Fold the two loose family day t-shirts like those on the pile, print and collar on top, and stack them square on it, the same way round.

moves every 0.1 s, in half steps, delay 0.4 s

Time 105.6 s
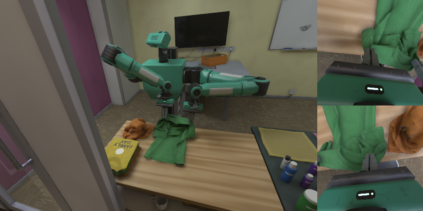C528 R501633458491595469404500529003e429532476 L541635443491599494405494529004e639587454

R487430468494500501500 L489432472487500500500
R486430467492500502500 L488432470487500502500
R488432466493500503500 L491434471487498502500
R489430468493500503500 L491434471486498502500
R489430468492500502500 L490434469485500501500
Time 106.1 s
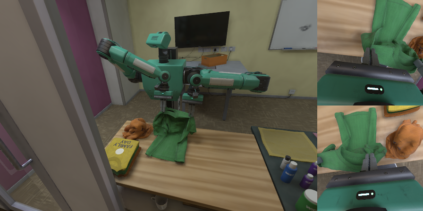C528 R498616450489593464404500529003e422524484 L539619435491598483405496530004e636580451

R487430468494500501500e489484523 L490432469487500500500
R487430468495500503500 L488432470487500502500
R489428468492498502500 L489432472487500502500e483470492
R489430468492500502500 L491434471487498500500
R487432468492500502500 L491434471486498502500
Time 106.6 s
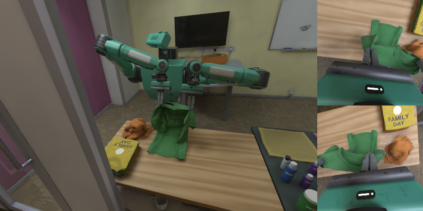C528 R495598441488590459404500529003e418519490 L537601426490595472404499529004e631574448

R487432468491500504500 L491434471486500504500
R490430469490500502500e505486515 L489432472486500504500
R491430471490500502500e505486515 L489434472486500504500
R488430470490500502500e505488511 L489434472486500504500
R488430470490500502500e506490508 L489432472488500503500
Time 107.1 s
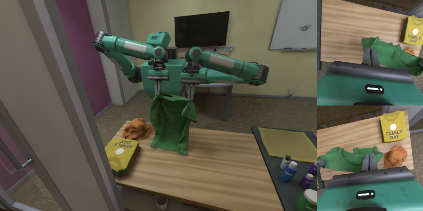C528 R492579431486587452404500529003e416516495 L534583418488591460404500529004e627567446

R488430470491500504500e508492507 L491432471486500502500
R488430470491500504500e510492506 L492434473486500502500
R488430470490500502500e510492506 L492434473486500504500
R488430470490500502500e512492506 L489434472486500504500
R488432470490500502500e514494502 L489432472486500504500
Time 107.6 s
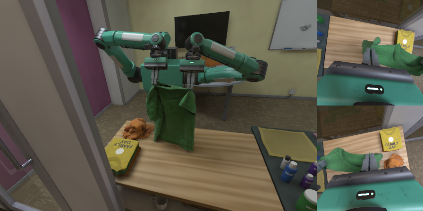C528 R489558421483582445404500529003e418512498 L531563408485585449404500529004e622560444

R489430472490500502500e516494501 L491432471486500504500
R491430471490500502500e518494500 L492434473486500504500
R490436474490500502500e517494499 L491438476488498503500
R493460486e511498499 L493460486492498502500
L496486497496500500500
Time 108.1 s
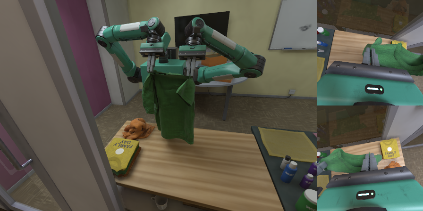C528 R487541413481577439404500529003e421510500 L529547400482578440404500529004e617554444

L497498504
R499498503
hold
hold
R496498506
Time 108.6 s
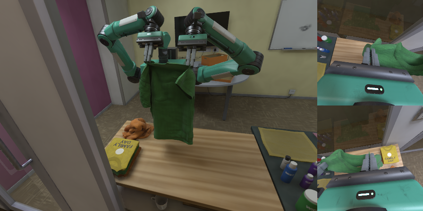C528 R486532409481574436404500529003e424509501 L528539396481574436404500529004e615551443

hold
hold
R497498504
hold
L497498504
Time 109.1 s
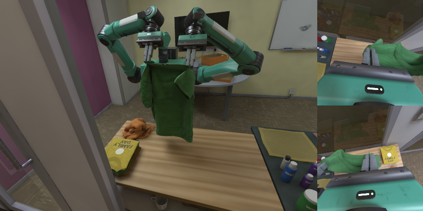C528 R485532410481574436404500529003e424509501 L528539397481574436404500529004e615550443

hold
hold
hold
hold
hold
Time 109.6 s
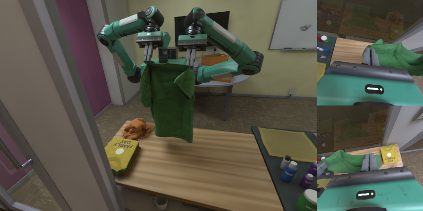C528 R485532410481574436404500529003e424509501 L528539397481574436404500529004e614550443

B500503500
B500511500
B500523500
B500535500
B500545500
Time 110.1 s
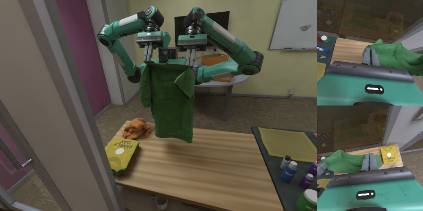C528 R485532409481574436404500529003e424509501 L528539397481574436404500529004e615550443

B500553500
B500559500
B500562500
B500563500
B500562500
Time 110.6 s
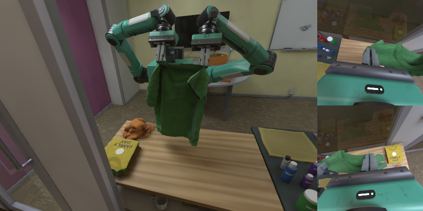C528 R505532404481574436404500529003e443509495 L548539391481574436404500529004e634550437

B500558500
B500552500
B500544500
B500534500
B500522500
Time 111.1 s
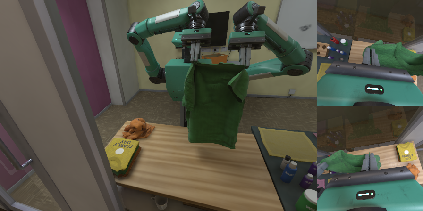C528 R538532394480574436404500529003e476509485 L581539381480574436404500529004e666550427

B500510500
hold
hold
hold
hold
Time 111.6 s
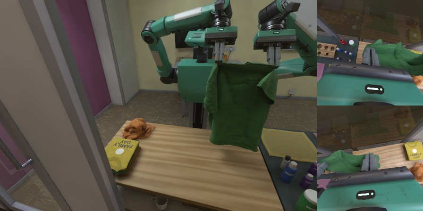C528 R553532389480574436404500529003e490509481 L596539376480574436404500529004e681550423

R504498503
L497498504
L494496505
R495498504
hold
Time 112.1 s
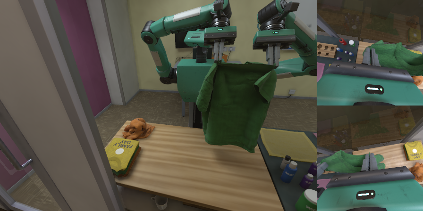C528 R553532389480574436404500529003e491509481 L596539376481574436404500529004e682551423

hold
R499498503
hold
L497498504
hold
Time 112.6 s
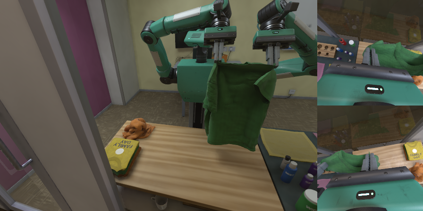C528 R553532389480574436404500529003e491509481 L595539376481574436404500529004e682550423

hold
hold
hold
hold
hold
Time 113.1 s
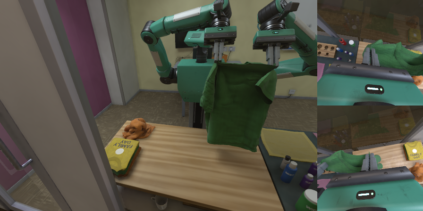C528 R552532389481574436404500529003e491509481 L595539376481574436404500529004e682550423

hold
hold
hold
hold
hold
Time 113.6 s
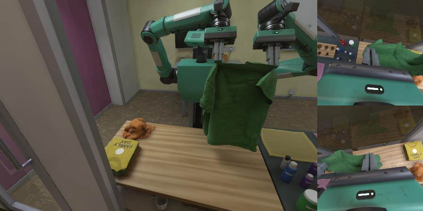C528 R552532389481574436404500529003e491509481 L595539376481574436404500529004e682550423

hold
hold
hold
hold
hold
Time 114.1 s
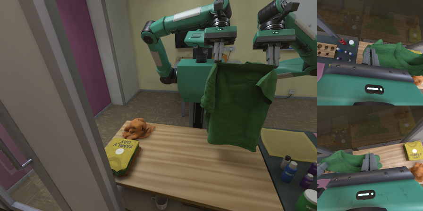C528 R552532389481574436404500529003e491509481 L595539376481574436404500529004e682550423

hold
hold
hold
hold
hold
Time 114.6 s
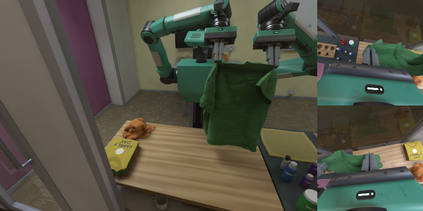C528 R552532389480574436404500529003e491509481 L595539376481574436404500529004e682550423

hold
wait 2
R464498475 L464498475
R430498449 L430498449
R410504436 L413502437
R415504441 L419500441
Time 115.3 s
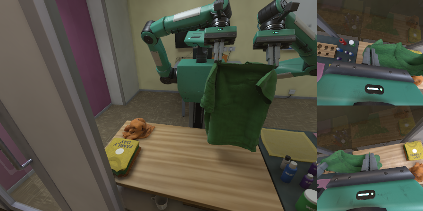C528 R552532389480574436404500529003e491509481 L595539376481574436404500529004e682550423

R430500449 L431498448
R438498454 L438498452
R439500456 L441500455
R439504456e490520483 L442502457
R445506459 L446504461
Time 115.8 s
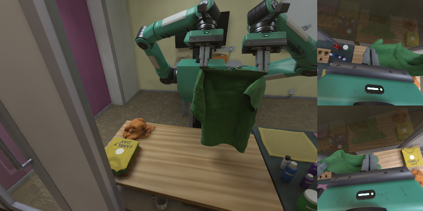C528 R532533373481575436404500529003e482515476 L575539361481575436404500529004e663547415

R455506466 L454504464
R462506471 L464504471
R468506475 L470504474
R477508480 L479504479
R486510484 L486508484501498502500
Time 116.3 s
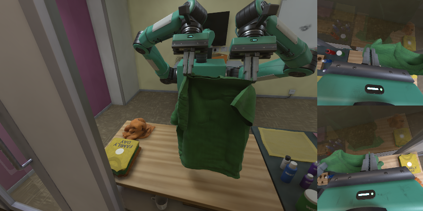C528 R517535361481574436404500529003e479521471 L560541348481574436404500529004e647546412

R492516488 L492516488
R495526489500498500500 L495524489
R496536491 L498536490
R497546493 L498546492
R497552495 L497550495
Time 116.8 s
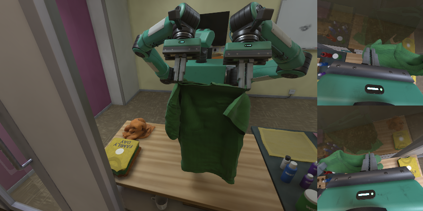C528 R512538355480574436404500529003e479524468 L554544342481574436404499528004e641547410

R500552496 L498552496
R498548501 L499548498
R499544503 L500544500
R501536506 L501536506
R503528512502500499500e497504499 L502530513502500499500
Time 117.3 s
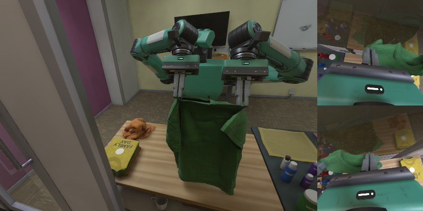C528 R511551352481574436404500528003e475529466 L554557339481574436404500528004e643553408

R504522522e493500503 L506524522
R506520531503500501500 L509520529502500499500
R508520536 L509520533502500499500
R511520537504500498500 L509522538504500498500
R511522537 L511524537
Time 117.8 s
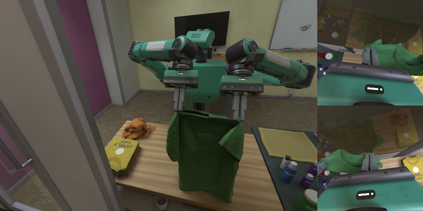C528 R511561354481575436404500529003e471530467 L554567341481575437404500528004e647558407

R509526538504500498500 L511524537502500499500
R510528540504500500500 L511526537504500498500
R510530540506500499500 L509528538505500497500
R510532540505500497500 L509532538506500499500
R511536541505500497500 L512536539506500499500
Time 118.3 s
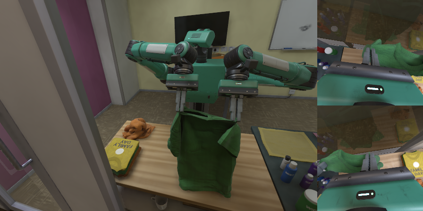C528 R514568363482576438404500529003e467529471 L557574350482576438404500528004e653561407

R512538543506500499500 L513536541507500497500
R512538545508500498500e491502504 L512536543507500497500
R513540547508500498500e491502504 L512538545506500499500
R513542547505500497500e491506504 L512540545505500497500
R513544547505500497500 L512542545505500497500
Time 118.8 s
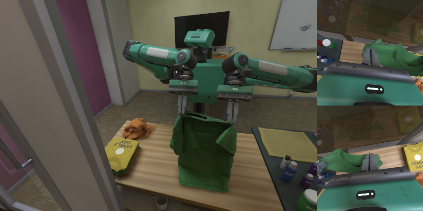C528 R517578373482579442404500529003e463530473 L560583360483580442404500528004e658565407

R511542548506500499500 L512542545506500499500
R512542549506500499500 L513542547506500499500
R515544550508500498500 L513542547507500497500
R514544549507500497500 L512542545507500497500
R512544549505500497500 L512542545505500497500
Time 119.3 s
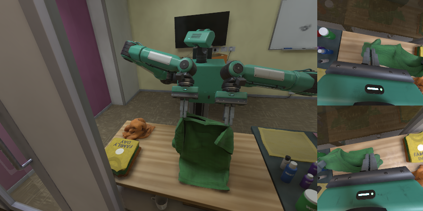C528 R521590386484583446404500529003e460531475 L563595372484583447404499528004e663569408

R512544549506500499500 L512540545505500497500
R513544547506500499500e498504496 L512538545506500499500
R512542545506500499500e499504494 L513538542506500499500
R512540545507498497500e497508495 L513540541505500497500
R512540545507498497500e497512493 L511538541507500497500
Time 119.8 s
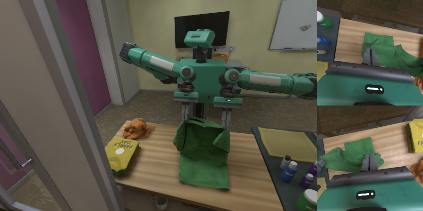C528 R524602398485586451404500529003e457533475 L567607384485586451404500529004e667574408

R511540546508500498500 L511536541507500497500
R512540545508500498500 L512536539508500498500
R512540545508500498500 L512538539508500498500
R512540543508500498500 L511538541507500497500
R512540543508500498500 L510538540507500497500
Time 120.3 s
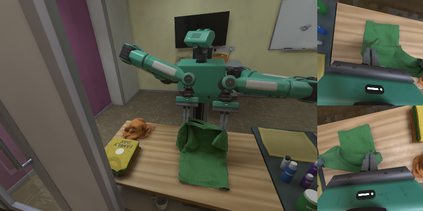C528 R528615411487590457404500529003e457534474 L571618396487590457404500529004e669578409

R512540545507500497500 L510536540508500498500e501510502
R512540545507500497500 L512538539510500498500e507512501
R512538543510500498500 L512536539507498497500
R511538541510500498500 L511536537507500497500
R511540541508500498500 L510536535508500498500
